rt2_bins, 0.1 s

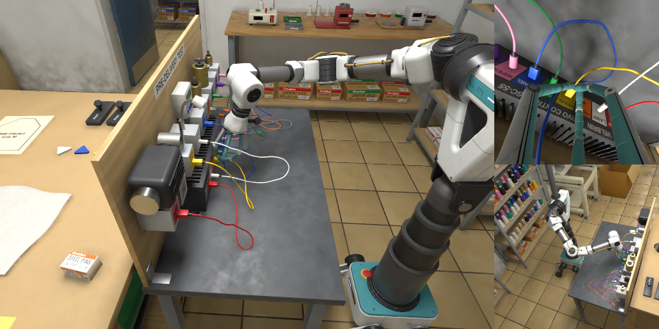R 678 -212 57, 30 -1 -95, 2 100 -1, 1, tips 0 -11 198, -1 0 198, -2 8 196. Base. Camera 561 628 740, 3 -77 -64, -100 -4 1

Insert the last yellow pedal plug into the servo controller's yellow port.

0 126 128 127 128 128 128 227 128 128 128 128 128 128 128 128 128 128 128 128
